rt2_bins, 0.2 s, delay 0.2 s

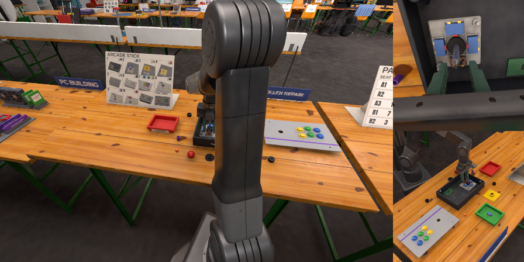R 455 245 65, 0 0 -100, 28 -96 0, 34. Base. Camera -94 39 569, 67 33 -67, 45 -90 0

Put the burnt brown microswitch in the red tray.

0 128 128 122 128 128 128 177 128 128 128
